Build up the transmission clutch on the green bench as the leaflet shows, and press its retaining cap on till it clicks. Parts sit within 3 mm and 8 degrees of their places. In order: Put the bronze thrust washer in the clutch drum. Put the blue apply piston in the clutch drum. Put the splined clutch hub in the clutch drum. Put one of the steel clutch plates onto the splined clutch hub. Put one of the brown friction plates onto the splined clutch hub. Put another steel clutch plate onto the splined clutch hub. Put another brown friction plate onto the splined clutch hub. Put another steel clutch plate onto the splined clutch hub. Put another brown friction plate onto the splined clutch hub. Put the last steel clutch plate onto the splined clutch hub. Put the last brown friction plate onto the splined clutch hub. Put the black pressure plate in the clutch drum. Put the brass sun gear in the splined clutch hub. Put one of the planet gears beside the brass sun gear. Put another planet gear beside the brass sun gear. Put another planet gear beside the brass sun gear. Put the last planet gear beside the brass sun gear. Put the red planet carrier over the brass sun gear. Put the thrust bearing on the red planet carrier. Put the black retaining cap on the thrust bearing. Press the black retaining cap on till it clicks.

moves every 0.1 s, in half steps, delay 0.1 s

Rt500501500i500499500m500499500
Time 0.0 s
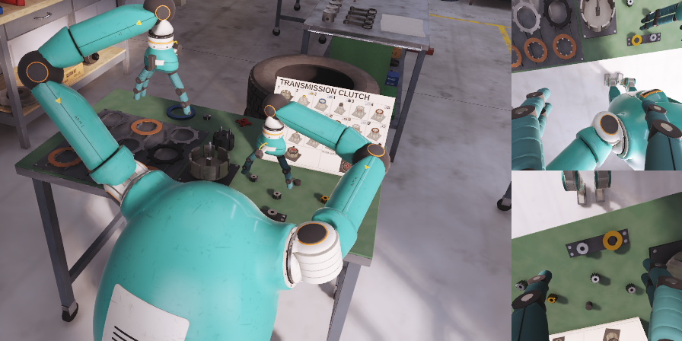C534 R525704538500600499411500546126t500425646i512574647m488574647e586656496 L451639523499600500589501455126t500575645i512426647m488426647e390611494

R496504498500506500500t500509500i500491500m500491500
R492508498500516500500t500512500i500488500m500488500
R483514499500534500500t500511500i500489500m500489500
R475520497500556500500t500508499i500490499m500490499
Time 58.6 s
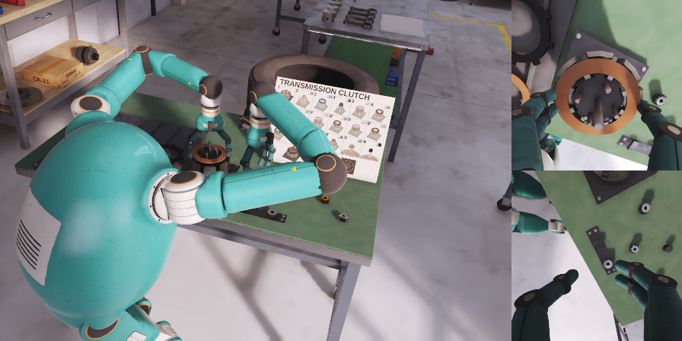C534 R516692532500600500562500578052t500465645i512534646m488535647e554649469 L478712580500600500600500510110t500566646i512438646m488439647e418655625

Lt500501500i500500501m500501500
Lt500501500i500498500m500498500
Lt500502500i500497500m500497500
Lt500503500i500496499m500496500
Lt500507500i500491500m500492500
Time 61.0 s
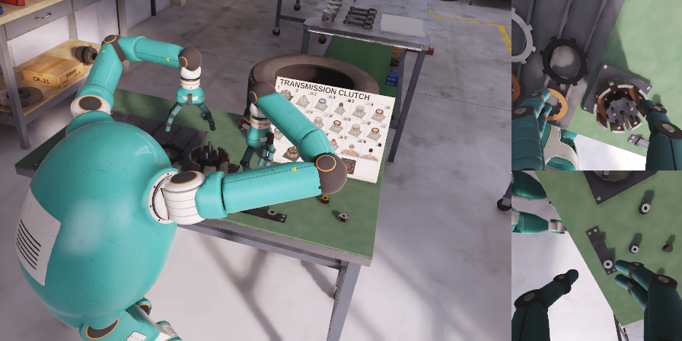C534 R516692532500600500562500578052t500465645i512534646m488535647e554649469 L456697597500600500600500510126t500575645i512426646m488426646e388648627

L413516566e383496477
L415514567
L415514567502498501500
L415516565
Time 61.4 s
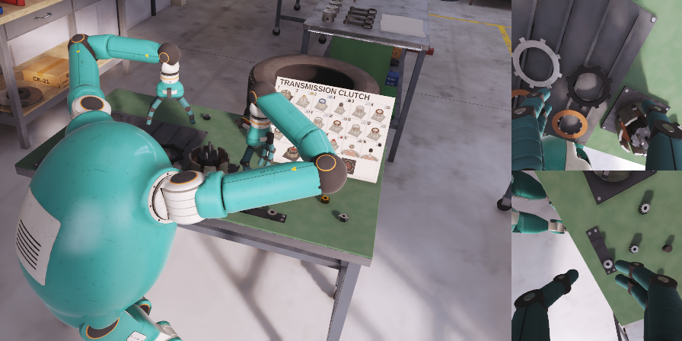C534 R516692532500600500562500578052t500465645i512534646m488535647e554649469 L437701611500600500599500510126t500575645i512426646m488426646e363648621

L415514567
L415514567
L415516567
L415514567
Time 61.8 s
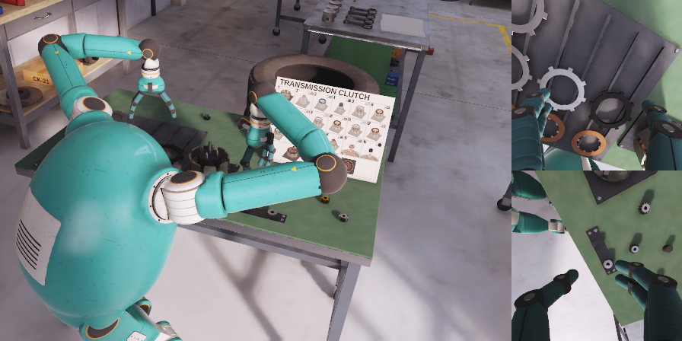C534 R516692532500600500562500578052t500465645i512534646m488535647e554649469 L419704625500600499599500511126t500575645i512426646m488426646e346645609

L415514567e453494454
L415514567503500499500
L415514565
L413514566
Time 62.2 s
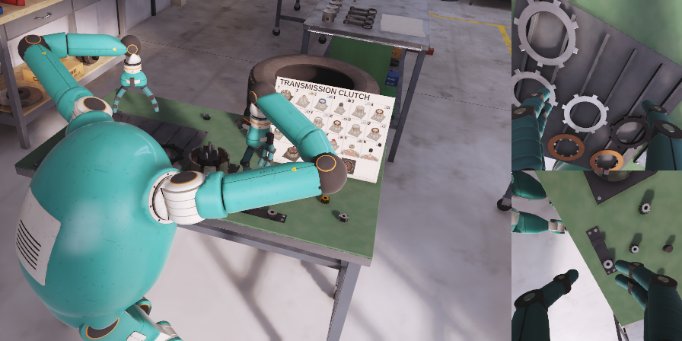C534 R516692532500600500562500578052t500465645i512534646m488535647e554649469 L400707639500600500599500511126t500575645i512426646m488426646e337643600

L413514566
L415514565
L419516562e494504495
L432520552502498501500
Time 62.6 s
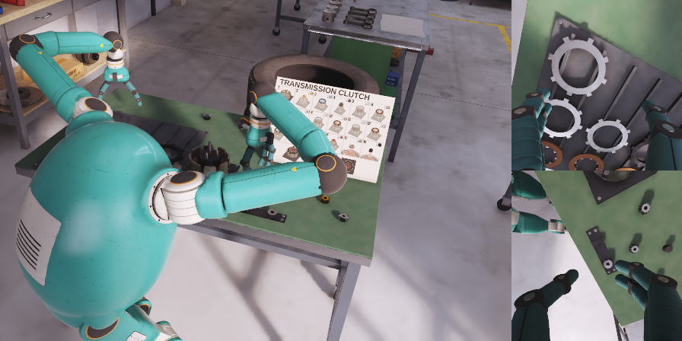C534 R516692532500600500562500578052t500465645i512534646m488535647e554649469 L382710653500600499599500511126t500575645i512426646m488426646e334643596

L449524540
L469528523
L487526509
L497516503
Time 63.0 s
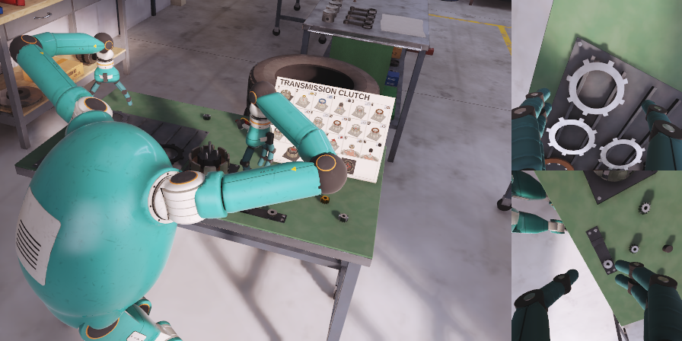C534 R516692532500600500562500578052t500465645i512534646m488535647e554649469 L375715658500600499599500511126t500575645i512426646m488426646e334643597

L500506500
hold
hold
L501510498
L501524494
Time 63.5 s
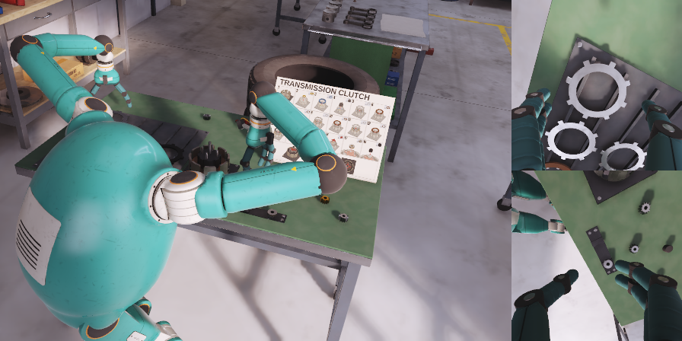C534 R516692532500600500562500578052t500465645i512534646m488535647e554649469 L375717659500600500599500511126t500575645i512426646m488426646e335643597

L501542487499500502500
L504554486
L502550492
L500538496
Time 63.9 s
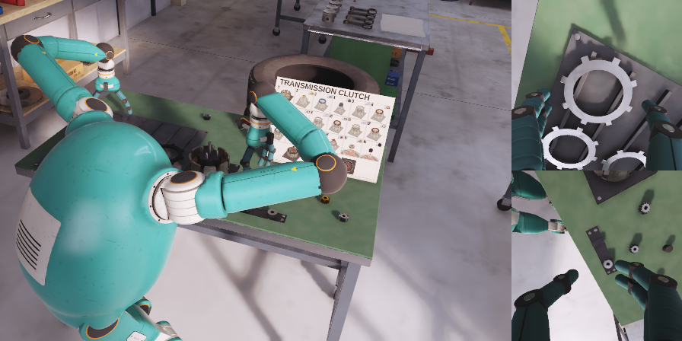C534 R516692532500600500562500578052t500465645i512534646m488535647e554649469 L375726656499600499599501511126t500575645i512426646m488426646e336643598

L500524500
L500516500
L500508500
hold
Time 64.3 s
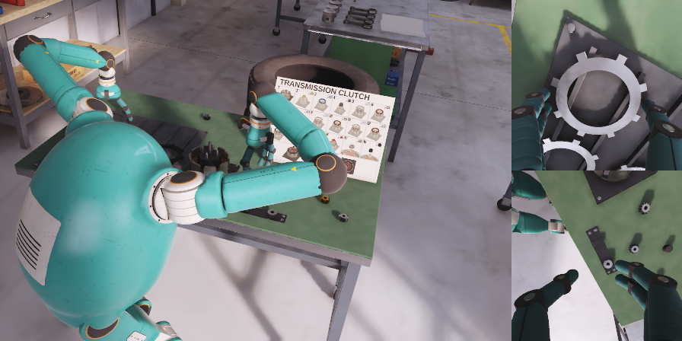C534 R516692532500600500562500578052t500465645i512534646m488535647e553649469 L375731656499600499599501511126t500575645i512426646m488426646e336643599

L500502500
hold
Lt500495500i500505500m500505500
Lt500494500i500506500
Lm500506500
Lt500495500i500506500m500506500
Lt500495501i500507501m500506501
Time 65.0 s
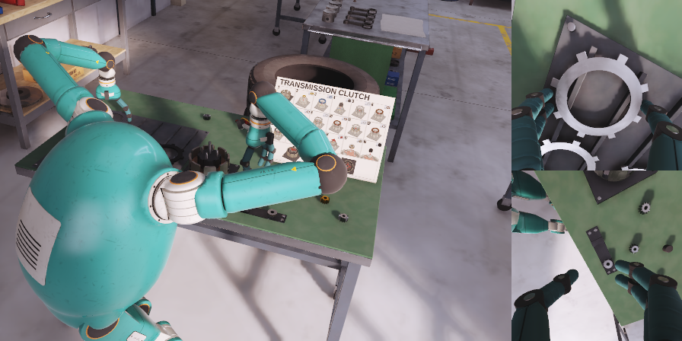C534 R516692532500600500562500578052t500465645i512534646m488535647e554649469 L375731656499600500599501511122t500570645i512431646m488430646e336644599

Lm500507501
Lt500501501i500507501m500507501
hold
Li500506500m500506500
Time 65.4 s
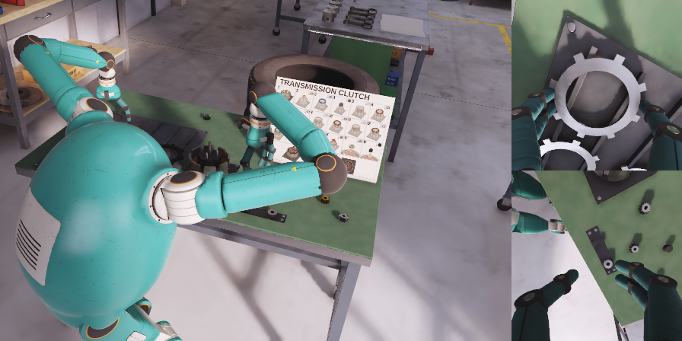C534 R516692532500600500562500578052t500465645i512534646m488535647e554649469 L375731656499600500599501511117t500569645i512435646m488435646e336643599

Li500506500m500506500
Li500506501m500506501
Li500501501m500507501
Lm500507501
hold
Lt500495501i500504501m500503501
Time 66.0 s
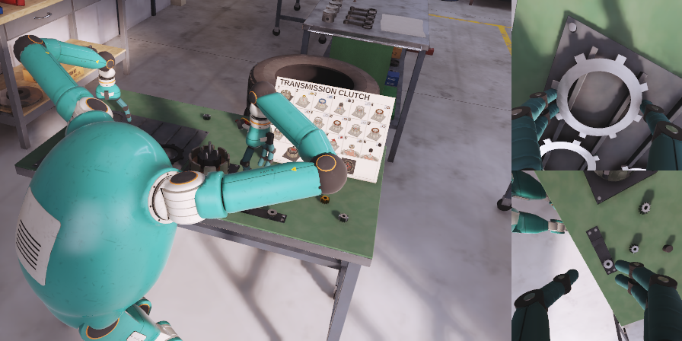C534 R516692532500600500562500578052t500465645i512534646m488535647e554649469 L375731656499600500599501511115t500571646i512438646m488439646e336643599

Lt500489502i500508501m500506501
Lt500483503i500513502m500511502
Lt500483503i500514502m500513502
L500502500i500515502m500514502
L500488500
L503466497
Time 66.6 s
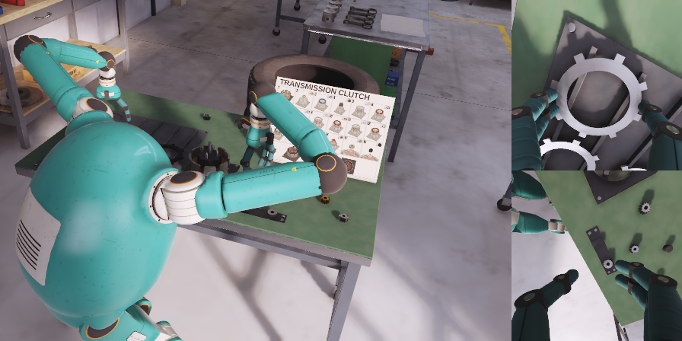C534 R516692532500600500562500578052t500465645i512534646m488535647e554649469 L375730656499600499599501511111t500568646i512439647m488440646e336643599

L516436490t500484502e486498483
L533418476e486500483
L556428460
L574452444
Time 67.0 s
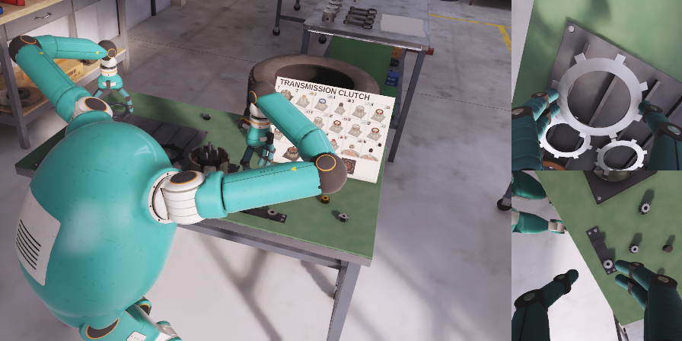C534 R516692532500600500562500578052t500465645i512534646m488535647e553649469 L380717652499600500599501512111t500568645i512439647m488440646e334643596

L586470438
L589478435
L590480433
L590480433
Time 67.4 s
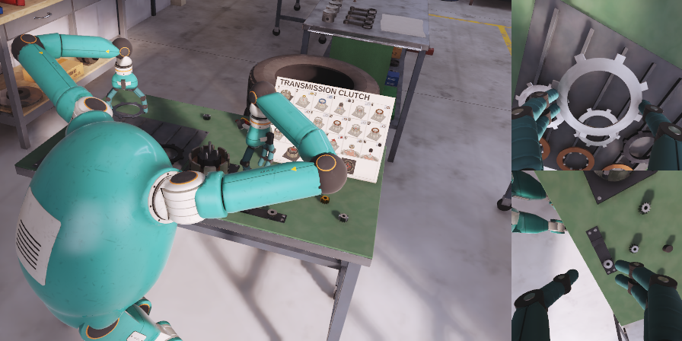C534 R516692532500600500562500578052t500465645i512534646m488535647e553649469 L400710637499600501599501512111t500568645i512439647m488440646e337643599

L589480435
L589482435498502499500
L590482433
L590480433498500499500
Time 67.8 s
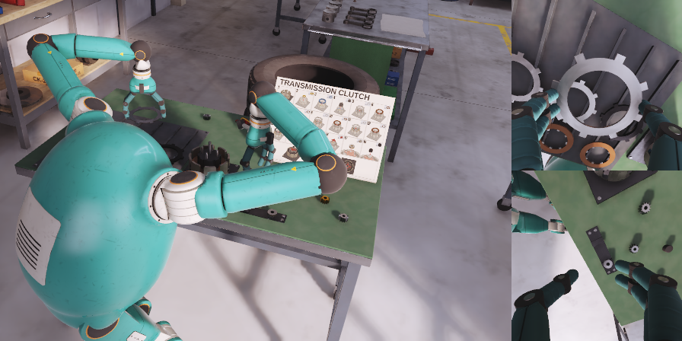C534 R516692532500600500562500578052t500465645i512534646m488535647e554649469 L419706623499600501599501511111t500568645i512439647m488440646e346645610

L587480434
L587482434e587512555
L590480433498500499500e598504549
L590480433
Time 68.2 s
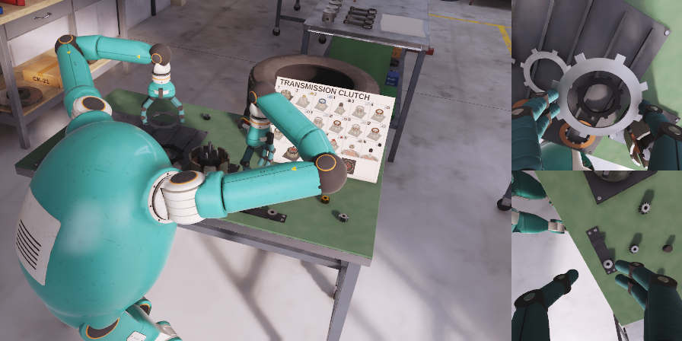C534 R516692532500600500562500578052t500465645i512534646m488535647e553649469 L438701609499600500599500511111t500568645i512439647m488440646e365648622

L590482433
L589480435498500499500
L587480434
L588480432e618490501
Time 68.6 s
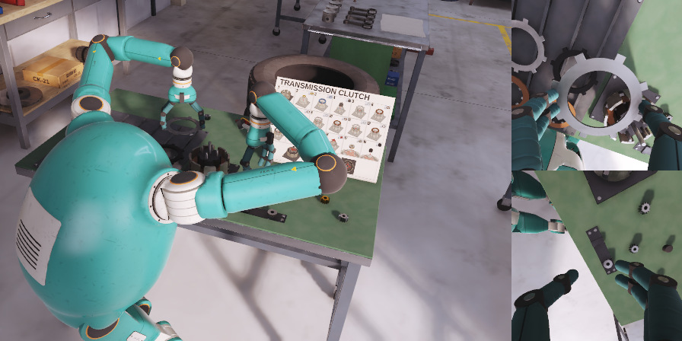C534 R516692532500600500562500578052t500465645i512534646m488535647e554649469 L457697595499600500599501511111t500568645i512439647m488440646e391648627

L587486434e616488491
L583498439e606492485
L565526453
L546552466
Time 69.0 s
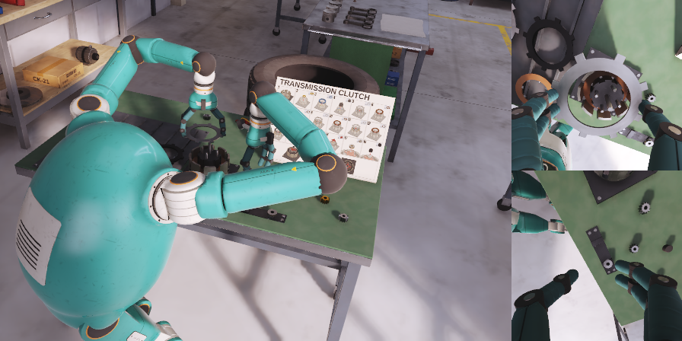C534 R516692532500600500562500578052t500465645i512534646m488535647e554649469 L475698582499600500599501511111t500568645i512439647m488440646e414647625

L524554482t500483503i500513501
L507538494
L500518500
hold
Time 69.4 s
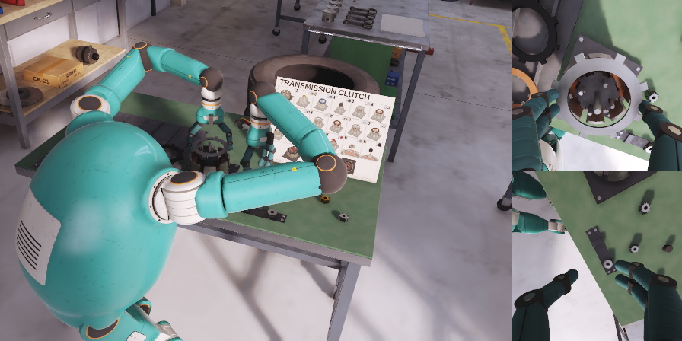C534 R516692532500600500562500578052t500465645i512534646m488535647e554649469 L478706580500600500599500511111t500568645i512439647m488440646e418652625

L500500500
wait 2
L499510497500504500500
L497520497501506503500
L497524497501506503500
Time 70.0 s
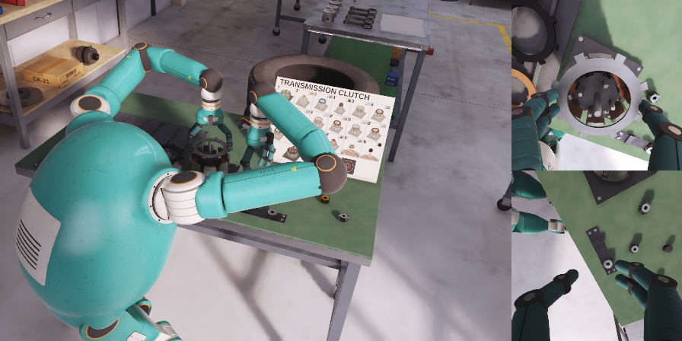C534 R516692532500600500562500578052t500465645i512534646m488535647e554649469 L478707580500600500600500510111t500568645i512439647m488440646e418652625

L499522497
L498514499
hold
hold
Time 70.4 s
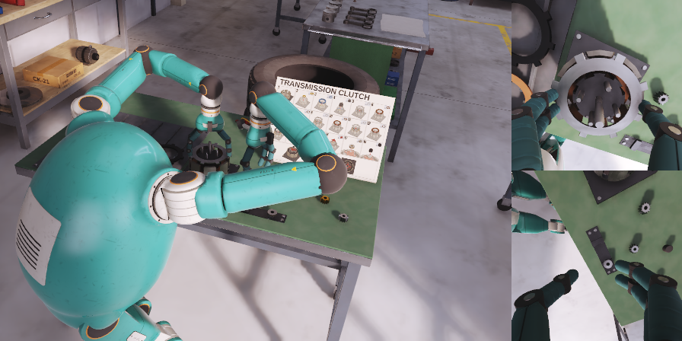C534 R516692532500600500562500578052t500465645i512534646m488535647e554649469 L477712579499600500600501507111t500568645i512439647m488440646e419654625

hold
Lt500491502i500506501m500506501
Lt500499500i500500501m500500501
Lt500502500i500499500m500499500
Lt500503500i500498500m500498500
Lt500504500i500497500m500497500
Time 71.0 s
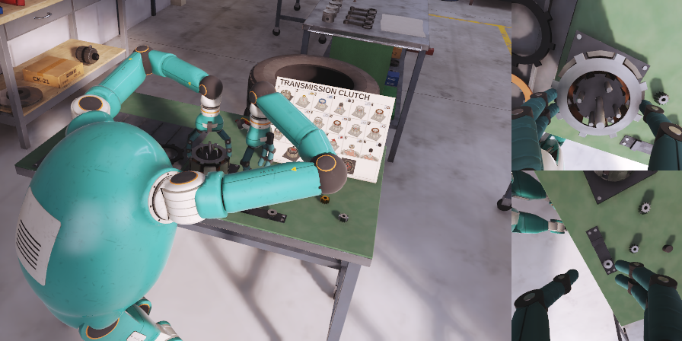C534 R516692532500600500562500578052t500465645i512534646m488535647e554649469 L477712579499600501600501507115t500570645i512438647m488439647e419654625

Lt500506500i500491500m500490500
Li500489500m500489500
Lm500491500
Lt500500501
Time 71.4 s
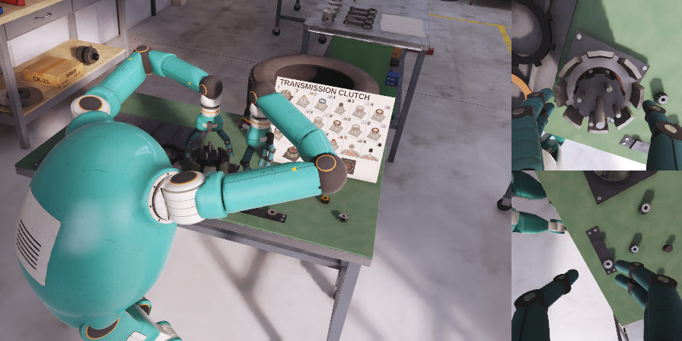C534 R516692532500600500562500578052t500465645i512534646m488535647e554649469 L477712579499600501600501507126t500576645i512426646m488427646e419654625

hold
hold
Lt500499500
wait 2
R500500491 L502488501
